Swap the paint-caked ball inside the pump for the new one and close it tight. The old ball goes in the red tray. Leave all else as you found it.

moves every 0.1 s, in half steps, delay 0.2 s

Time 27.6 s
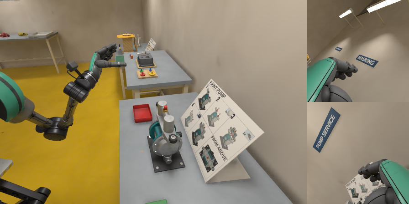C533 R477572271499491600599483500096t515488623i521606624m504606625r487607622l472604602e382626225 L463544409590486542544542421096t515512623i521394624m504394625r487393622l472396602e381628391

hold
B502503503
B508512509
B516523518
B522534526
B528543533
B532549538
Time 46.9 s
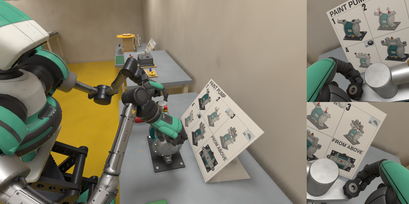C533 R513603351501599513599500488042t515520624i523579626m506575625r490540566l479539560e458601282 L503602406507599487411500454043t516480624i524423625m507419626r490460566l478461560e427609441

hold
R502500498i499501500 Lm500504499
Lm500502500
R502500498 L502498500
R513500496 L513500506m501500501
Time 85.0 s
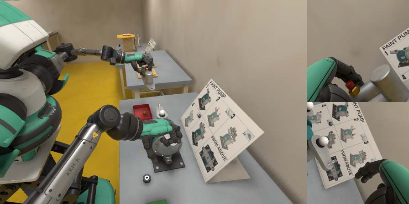C533 R506595330537592490574477563078t515500625i524593626m507593626r490540566l479539560e438571242 L490578446555583508418556485021t516473624i523437625m506437625r490462559l479460553e372561485

R481546505514528513500e507510505 L523498419e580474496
R481546505516528513500 L525496411
R481546505516530513500 L525496407502500500500
R479546504514530515500 L523498407500502502500
R479546504514530513500 L525498407
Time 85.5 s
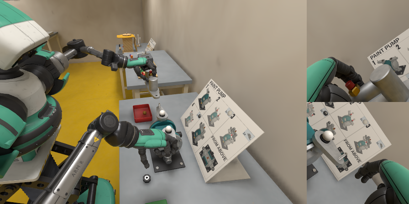C533 R500606331523597495590480539078t515500625i524593626m507593626r490540566l479539560e440575243 L496579426554584508418555486021t516473624i523437625m506437625r490462559l479460553e394555484

R479546504516528513500 L525498409500502500500e598474455
R479548504516528513500 L525498407502502500500e595470446
R480550507514530515500 L523496407e588472443
R480556511514530513500 L523500409e583482438
R479562514514526513500 L524500413500502500500e575490435
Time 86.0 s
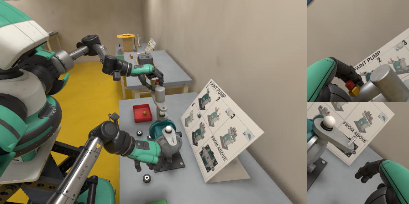C533 R495619333510599504599489511078t515500625i524593626m507593626r490540566l479539560e441581246 L503579401553584507417554488021t516473624i523437625m506437625r490462559l479460553e419548472

R482564519512522510500 L521504420e565496437
R485564524509516508500 L517508430500502500500e551496444
R487560524505512505500 L514516444e539500456
R489556524503508505500 L510524459e529506467
R492544521502506502500 L504526478
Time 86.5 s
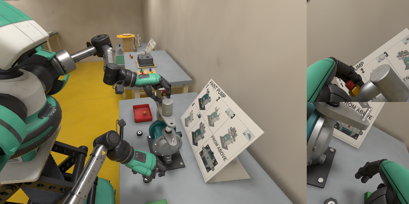C533 R490636339503599512600498492078t515500625i524593626m507593626r490540566l479539560e443590251 L509582381553585507416553489021t516473624i523437625m506437625r490462559l479460553e435547457

R493530515502504500500 L499522492
R494516509 L498514498
hold
L498496500
hold
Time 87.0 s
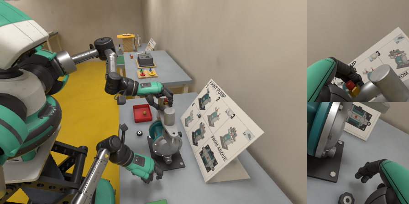C533 R489643342502599514599499489078t515500625i524593626m507593626r490540566l479539560e443595254 L510587378553585506416553488021t516474624i523437625m506437625r490462559l479460553e438549454

hold
hold
hold
L498496502
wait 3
L500498500500500502500
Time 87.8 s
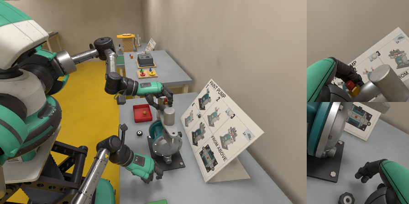C533 R489643342502599514599499489078t515500625i524593626m507593626r490540566l479539560e443595254 L510587379553585506416553489021t516474624i523437625m506437625r490462559l479460553e438549454

L500502500
L498506500
L498506500
L498506500
L498506500
L498506500
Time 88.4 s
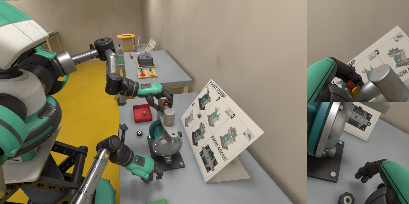C533 R489643342502599514599499489078t515500625i524593626m507593626r490540566l479539560e443595254 L510589379552585506416552488021t516473624i523437625m506437625r490462559l479460553e438550454

L498504500
hold
hold
hold
L498504500
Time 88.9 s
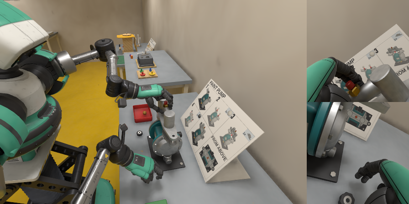C533 R489643342502599514599499489078t515500625i524593626m507593626r490540566l479539560e443595254 L510591379552585506416552488021t516474624i523437625m506437625r490462559l479460553e438551454

L498512500500502500500
L498516500
L498516500
L498516500e503502496
L498514500
L498506500
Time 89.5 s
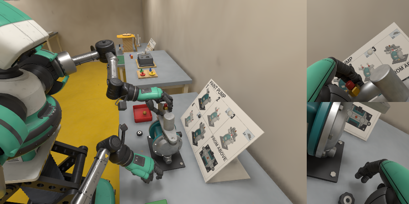C533 R489643342502599514599499489078t515500625i524593626m507593626r490540566l479539560e443595254 L510595378552585506415552489021t516474624i523437625m506437625r490462559l479460553e439553454

hold
L498498500
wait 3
Lt501486496i499506498m500507497
Lt500501500i500501500m500501500
Li500499500m500499500
L498496500t500501500i500498500m500498500
L498496500t500501500i500498500m500498500
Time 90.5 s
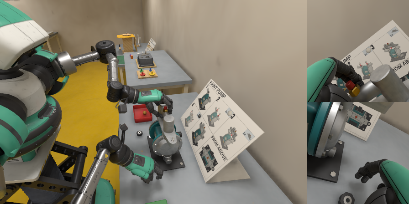C533 R489643342502599514599499489078t515500625i524593626m507593626r490540566l479539560e443595254 L510596378552585506416552489025t516476624i523436625m506436625r490462559l479460553e439553454

L500496500t500502500i500497500m500497500
L500496500t500507500i500492500m500491500r500500502l500500502
L500494500t500512500i500486500m500486500r500499505l500501502
L500488502t500515500i500483500m500482500l500501505
L498480502t500516500i500482500m500481500
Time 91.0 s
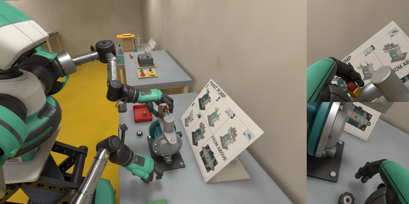C533 R489643342502599514599499489078t515500625i524593626m507593626r490540566l479539560e443595254 L510595378552585506416552489040t515482624i523427625m506427625r490462561l479461555e439553454

L496464499t500513500i500486500m500485500l500499503
L491450502500500502500r500499501l500500501
L470448517497498508500r500499501l500500501e478470520
L444460537493494515500r500499501
L425480555490492521500r500499501
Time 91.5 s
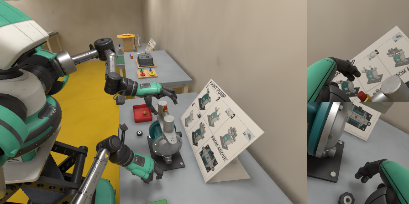C533 R489643342502599514599499489078t515500625i524593626m507593626r490540566l479539560e443595254 L507586380550586505414550488077t515500624i523408625m506407625r490460565l478461559e436549456

L414500568487492524500
L416530570487490528500r500500501e430514569
L427560566486490530500e432524561
L447592553486490530500e447538545
L465614544489492528500e459544533
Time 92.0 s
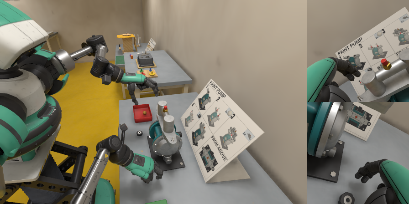C533 R489642342502599514599499489078t515500625i524593626m507593626r490540566l479539560e443594254 L486589395531595498407530477078t515500624i523407625m506407625r490460566l478461559e420550472

L477622538489492524500
L479624537490494523500
R500500500 L482620531490494521500
L485612528493494517500e484536507
L489598518496496509500e493528503
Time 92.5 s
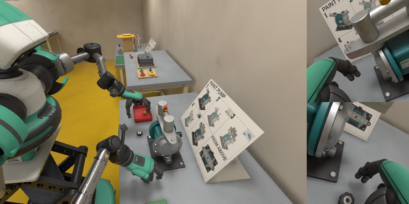C533 R489643342502599514599499489078t515500625i524593626m507593626r490540566l479539560e443595254 L479621405510599489405506469078t515500624i523407625m506407625r490460566l478461559e411563478

L494582509497498504500e500528498
L498562502e505524497
L498540502
L500518502500500500500
L500506500
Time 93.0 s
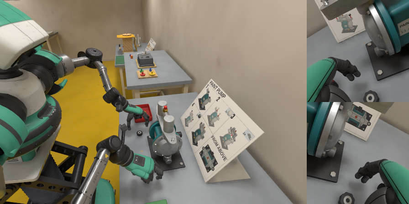C533 R489643342502599514599499489078t515500625i524593626m507593626r490540566l479539560e443595254 L477641408505599487406501467078t515500624i523407625m506407625r490460566l478461559e411569478

hold
hold
R500510502t500502500i500498500m500498500 L501508496t500497500i500503500m500503500
R498522502t500507500i500492500m500492500 L503520494t500491500i500508500m500508500
R498528502t500511500i500489500m500488500 L503528494t500488500i500512500m500512500
